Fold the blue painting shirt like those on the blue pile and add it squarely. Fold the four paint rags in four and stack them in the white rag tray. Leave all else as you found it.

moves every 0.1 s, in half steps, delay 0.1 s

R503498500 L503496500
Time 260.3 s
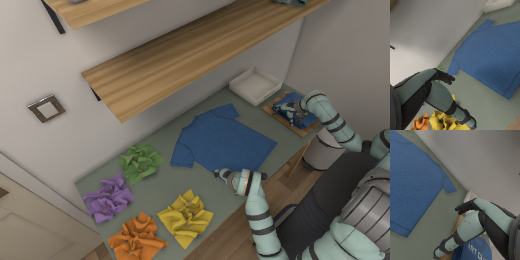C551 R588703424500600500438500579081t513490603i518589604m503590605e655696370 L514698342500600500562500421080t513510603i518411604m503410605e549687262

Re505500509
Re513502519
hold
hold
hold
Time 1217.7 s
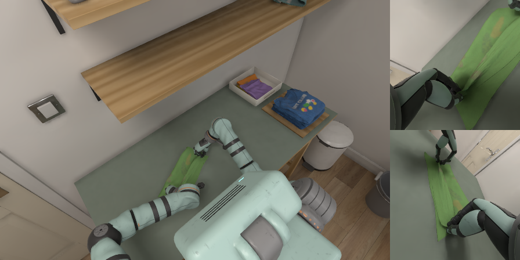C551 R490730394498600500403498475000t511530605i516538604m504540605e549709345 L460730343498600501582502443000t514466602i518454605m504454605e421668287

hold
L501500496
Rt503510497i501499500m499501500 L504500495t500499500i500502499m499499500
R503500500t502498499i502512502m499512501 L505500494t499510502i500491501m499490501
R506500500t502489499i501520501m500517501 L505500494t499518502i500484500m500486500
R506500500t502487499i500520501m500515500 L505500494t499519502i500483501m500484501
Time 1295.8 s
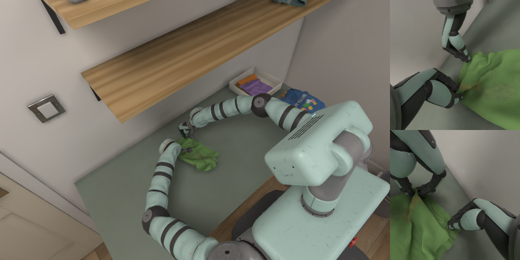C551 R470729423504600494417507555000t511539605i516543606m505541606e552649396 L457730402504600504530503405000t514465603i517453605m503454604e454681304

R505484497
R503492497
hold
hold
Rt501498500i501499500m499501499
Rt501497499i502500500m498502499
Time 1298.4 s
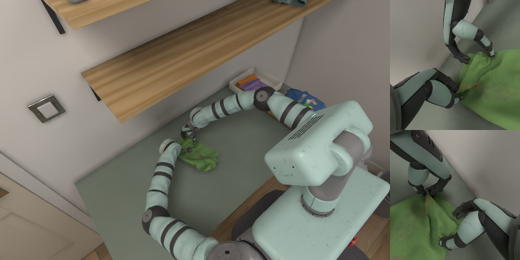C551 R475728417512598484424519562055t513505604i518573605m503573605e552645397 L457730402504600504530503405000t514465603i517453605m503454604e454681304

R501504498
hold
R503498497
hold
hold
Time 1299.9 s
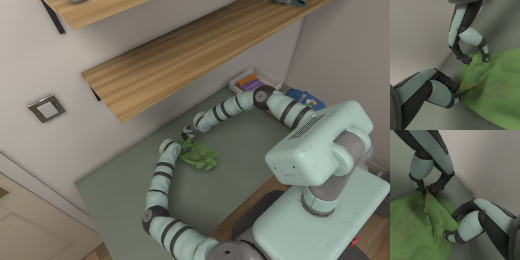C551 R475730417503600491422508562032t513520604i518562605m503566605e552642396 L457730402504600504530503405000t514465603i517453605m503454604e454681304

Rm500497500
hold
R501498498502498501500t500499500
R500498500502496501500
R500498503503496503500t500498500i500501500
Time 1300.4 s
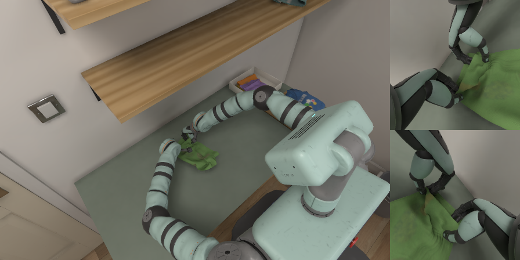C551 R474730417503600491421508561030t513519604i517561605m503562605e552642396 L457730402504600504530503405000t514465603i517453605m503454604e455681304

R500500503503494505500t500497500
R500500500503494505500
R500500500503496505500m500501501
R500500500503496505500m500502501
R503500500505498504500
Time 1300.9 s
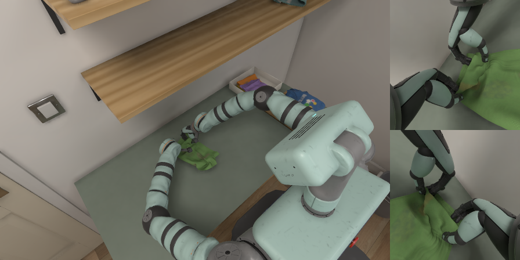C551 R473730418498600495418502558033t513516604i517562605m503561605e553642397 L457730402504600504530503405000t514465603i517453605m503454604e455681304

R503500500505498504500
Rm500503501
hold
Rt499501500m500503501
hold
Rt499503500i500497500m500498500
Rt499505500i500496500m500496500
R504502498i500496500m500495500
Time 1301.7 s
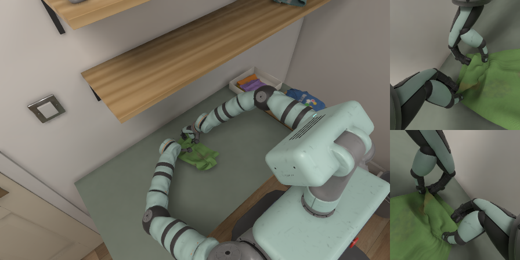C551 R473730419497600497418499557031t513517604i517560605m503560605e553642397 L457730402504600504530503405000t514465603i517453605m503454604e455681304

Rt500505500i500496500m500495500
Rt500505500
Rt500505500
Rt500506499i500498500
R501502498t501514497i500492498m500496499
Rt501521494i500488496m500493498
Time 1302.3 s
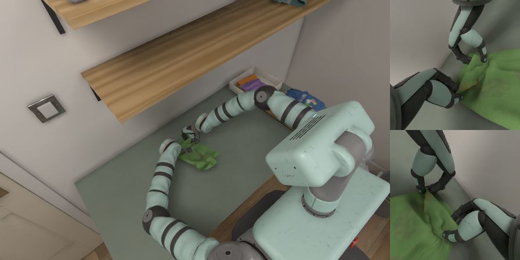C551 R474730419497600496418499557023t513520605i517555605m503556605e553642397 L457730402504600504530503405000t514465603i517453605m503454604e455681304

Rt501519494i500489496m500493498
Rt501510497i500494499
R507498495t500502500i500498500m500498500
R509498492t500499501i500499501m500499501
R509498492t499498501i500500501
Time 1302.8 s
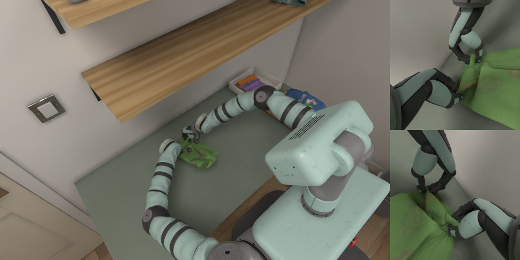C551 R474731419497600497418499557004t514533602i518548604m503551604e553642397 L457730402504600504530503405000t514465603i517453605m503454604e454681304

R509500492t499497501
R508500494
Rt500497501
Ri500501500
Rt500497501
hold
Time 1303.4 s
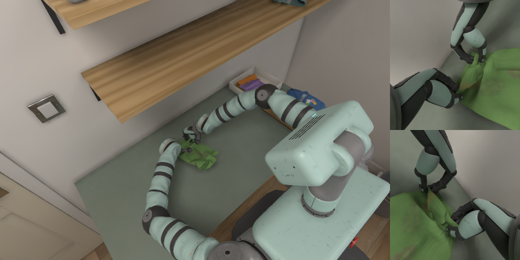C551 R475731418497600497418499557007t513530603i518549605m503550604e554641398 L457730402504600504530503405000t514465603i517453605m503454604e455681304

hold
Rt500499500i500499500
Rt500504499i500497499m500498500
Rt501508497i499494498m500496499
Rt501509497i499493498
hold
Rm500497499
R505500497t501508498
R507500495m500496499
Ri500494498
Rt501508497
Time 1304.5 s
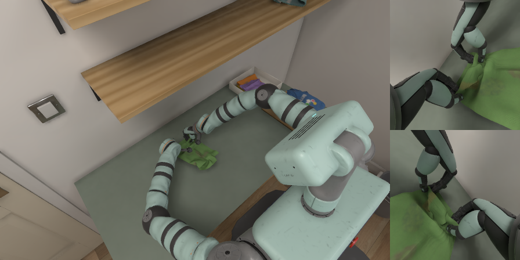C551 R475731418496600497418499557002t513533603i517547604m503548604e554641398 L457730402504600504530503405000t514465603i517453605m503454604e455681304

Ri500493498
Rt501509497m501496499
hold
Ri500493497m500495499
hold
R504500495i499492497m500495498 L501496498
R505496497502500501500 L503492497
R507490495 L504486495502500501500
R507482495502498504500 L504480495503500503500
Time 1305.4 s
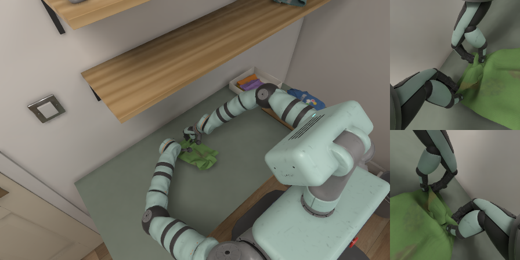C551 R475730417496600497418498557002t513532603i517546605m503547605e555641399 L457729402504600505530503405000t514465603i517453605m503454604e454681303

R508476494 L505474494503500503500
R509474492505498504500 L505472494503500503500
R509472492506500505500 L505470494505500504500
R509472492505500504500 L505468494506500505500
R508472491505500504500 L504470495505500504500
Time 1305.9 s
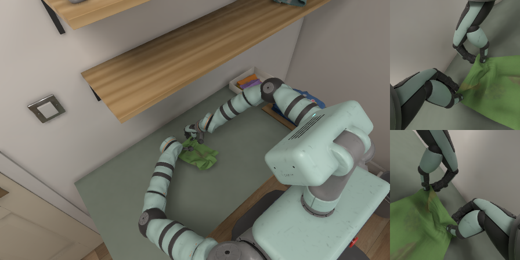C551 R477723416492600501417493555001t513532603i517546605m503547605e560637402 L458722401500600509530508405000t514465603i517453605m503454604e452680301

R508472491506500505500 L504472495505500504500
R506476492505500504500 L501474496505500504500
R505482494503500503500 L503480497503500503500
R504486495504500501500 L503484497
R505492497
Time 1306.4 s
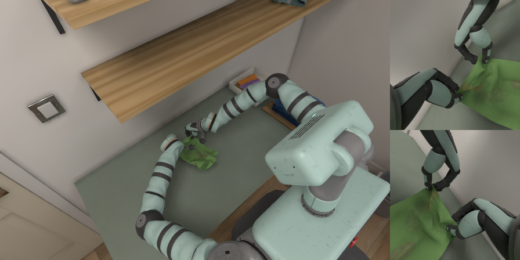C551 R478718415489599505417488555001t513532603i517546605m503547605e563634403 L458716400498599512530512405000t514465603i517453605m503454604e450678300

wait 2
R501496498
hold
R505492497 L504490495502500501500
R509482492503500503500 L506480490503500503500
R512470486505500504500 L510468485505500504500
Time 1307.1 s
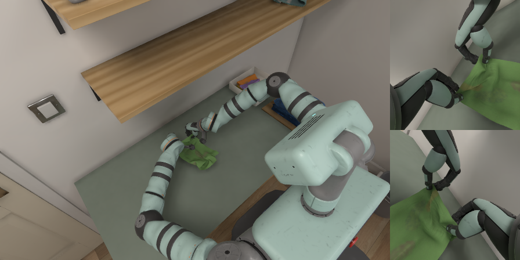C551 R478716414488599507418486555001t513532603i517546605m503546605e564633404 L459714400497599513530513405000t514465603i517453605m503454604e450678299

R514460480506500505500 L514456480506500505500
R518452479508500506500e519472505 L518446479509500505500e483486489
R519444477508500506500e519468503 L518440476509500505500
R519442477508500506500e522468502 L518438476508500506500
R518440479508500506500e518468500 L518436476508500506500
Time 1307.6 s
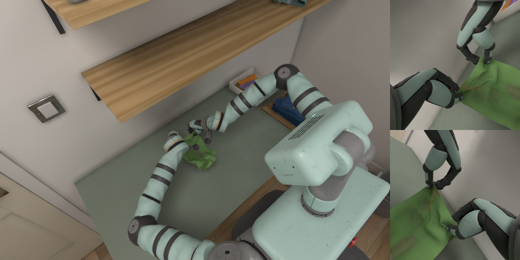C551 R483703409482597513419477554001t513532603i517547605m503546605e571625406 L463700394492598520529522407000t514465603i517453605m503454604e446675295

R517442480510500506500e517470499 L516436477509500508500
R517440480512500507500t501510497e521472500 L517434480511500509500
R515442479512498510500e521474500 L514434480511500509500
R515440482512500510500 L514434480512500510500
R514440483514500509500 L515434482514500512500
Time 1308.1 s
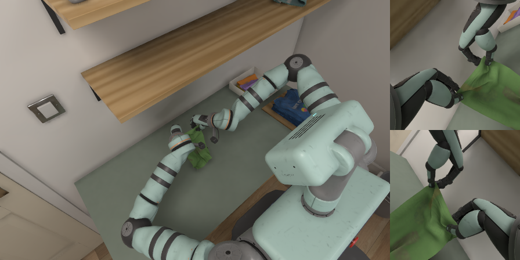C551 R486687404474593524421465550001t514533603i517547605m503546605e577616405 L467683389483594531526534410000t514465603i517453605m503454604e443670293

R514440483515500510500 L514434483514500512500
R513442485515500510500 L511436483515500510500
R510448488512500510500e509478492 L510442485514500509500
R509456489509500508500 L507452488509500508500
R506466492506500505500 L505464491508500506500
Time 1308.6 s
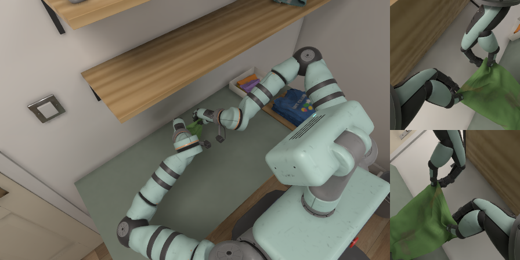C551 R489673401465587534425452545001t514533603i517547605m503546605e581610404 L469667386475587542523547415000t514465603i517453605m504454604e441666294

R504478495506500502500 L505476494
Rm500496498
R504498498500500500500
hold
R501498498
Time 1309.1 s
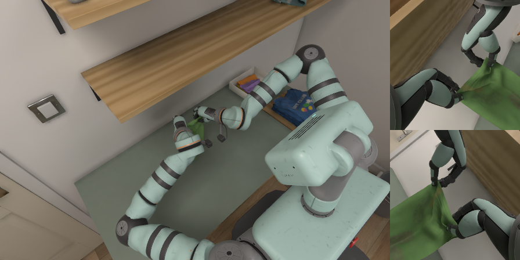C551 R489670400464586536426450544001t514533603i517547605m503546605e582609404 L470664385474586543522549416000t514465603i517453605m504454604e441665294

hold
hold
hold
hold
hold
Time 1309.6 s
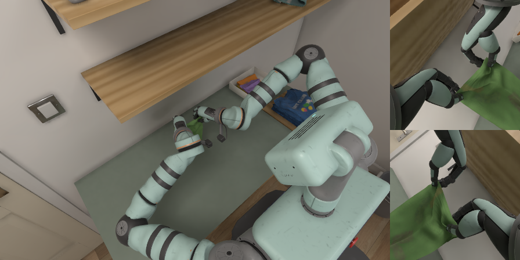C551 R489670400464586536425450544001t514533603i517547605m503546605e582609404 L470664385474586543522549416000t514465603i517453605m503454604e441665294

hold
hold
hold
hold
hold
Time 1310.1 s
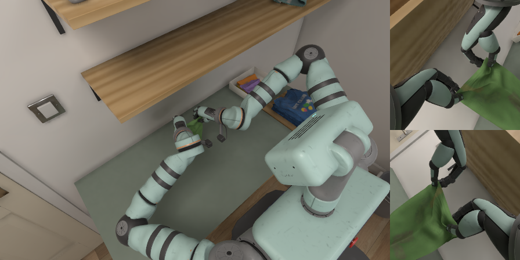C551 R489670400464586536425450544001t514533603i517547605m503546605e582609404 L470664385474586543522549416000t514465603i517453605m503454604e441665294

hold
hold
hold
hold
hold
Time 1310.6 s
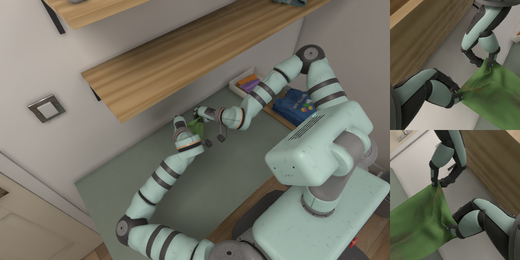C551 R489670400464586536425450544001t514533603i517547605m503546605e582609404 L470664385474586543522549416000t514465603i517453605m504454604e441665294

hold
hold
hold
hold
hold
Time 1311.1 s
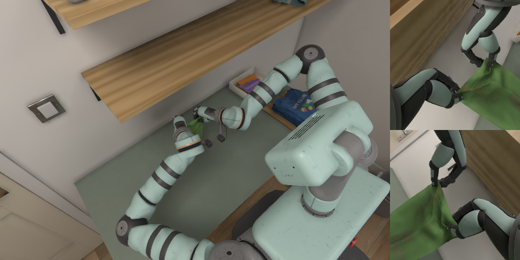C551 R489670400464586536425450544001t514533603i517547605m503546605e582609404 L470664385474586543522549416000t514465603i517453605m504454604e441665294

hold
hold
hold
hold
hold
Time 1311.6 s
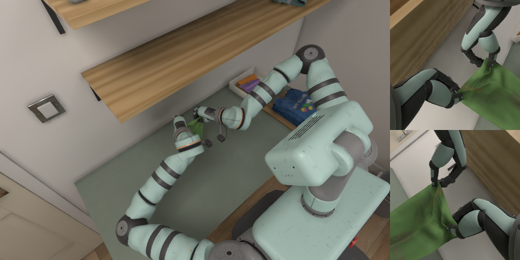C551 R489670400464586536425450544001t514533603i517547605m503546605e582609404 L470664385474586543522549416000t514465603i517453605m504454604e441665294

hold
hold
R499494504502502501500 L497494503503500503500
R495492512505502504500 L494490510505500504500
R491492516506502505500 L487490518505502504500
R488490521509502505500 L485488524508504506500
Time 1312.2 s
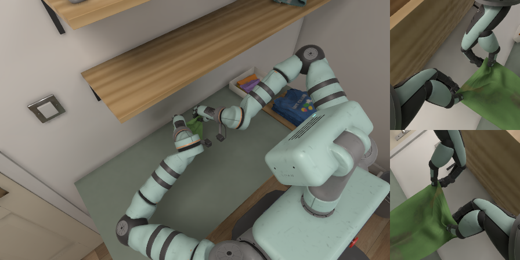C551 R488669402463585538427448544001t514533603i517547605m503546605e581610404 L469663387472585545521551416000t514465603i517453605m504454604e441665294

R484486526510504506500 L482486527510504506500
R483486530509504508500 L480486530510504506500
R483486530509504508500e487508500 L479484532512504507500
R483484530512504507500 L480484533512504507500
R483484530512504507500 L480484533512504507500
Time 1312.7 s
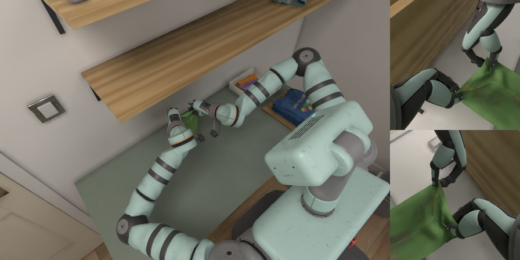C551 R483666410459579547432440542001t514533603i517547605m503546605e579612404 L463660396469579553514559421000t514465603i517453605m504454604e442665295

R484486528512504507500 L480486530511504509500
R485486527509504508500 L481486529509504508500e500492506
R487488525508504506500 L484486526509504505500e500492506
R490490518509502505500 L486488520509502505500e503496505
R493490512507502504500 L491492514506502505500e502500504
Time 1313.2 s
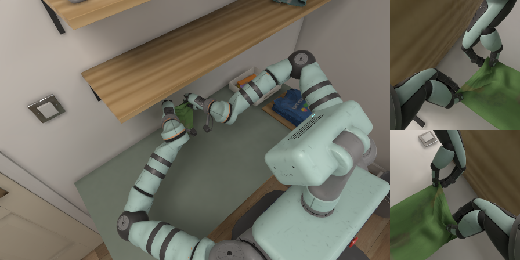C551 R478663418457572555437433539001t514533603i517547605m503546605e576614404 L457657405467572561508567426000t514465603i517453605m504454604e442663297

Rt500510496
R502496501 L500496500
hold
Ri500491497
hold
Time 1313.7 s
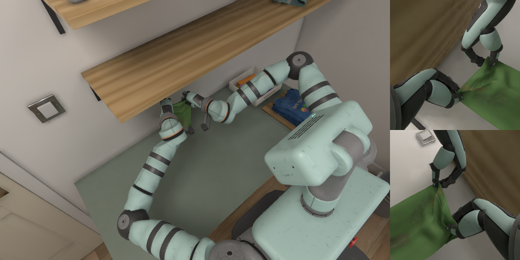C551 R477663419456570557438431538001t514533603i517547605m503546605e576615404 L456657406466570562506568427000t514465603i517453605m504454604e442663297

hold
hold
hold
hold
B500497500
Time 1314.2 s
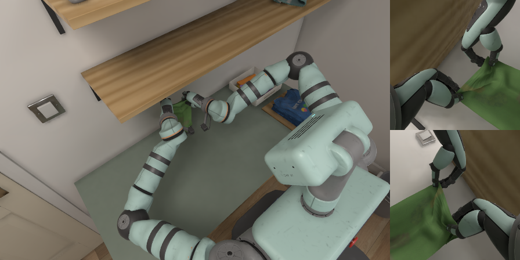C551 R477663419456570557438431538001t514533603i517547605m503546605e576615404 L456657406466570562506568427000t514465603i517453605m504454604e442663297

B500490500
B500482500
L507496504500500500500 B500475500
B500468500
B500461500
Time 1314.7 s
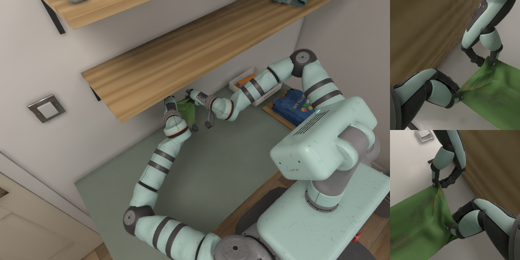C551 R484663425456570557438431538001t514533603i517547605m503546605e585615411 L463657412466570563506568427000t514465603i517453605m504454604e451663304

L504496498 B500454500
B500449500
B500444500
B499440500
B499437500
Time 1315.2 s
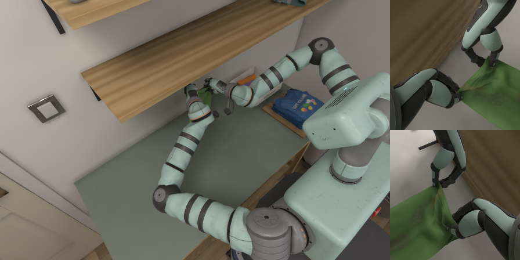C551 R505663442456570557438431538001t514533603i517547605m503546605e607615429 L485657429466570563506568427000t514465603i517453605m504454604e474663322

B500434499
B500431499
B500430500
B500430500
B500431500
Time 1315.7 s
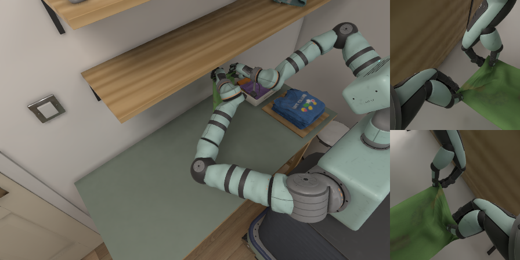C551 R535663465456570557438431538001t514533603i517547605m503546605e637615453 L515657452466570563506568427000t514465603i517453605m504454604e504663346

B500432500
B500434500
L500496497 B500437500
B499441500
B499446500
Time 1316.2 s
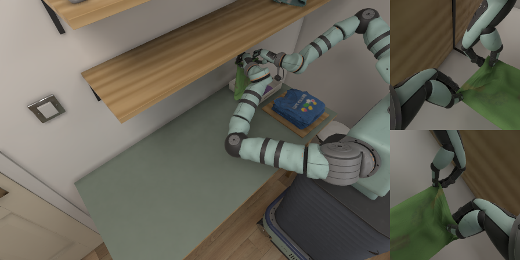C551 R565663488456570557438431538001t514533603i517547605m503546605e665615475 L544657475466570563506568427000t514465603i517453605m504454604e532663368

B500451500
B500457500
B500463500
B500469500
B500476500
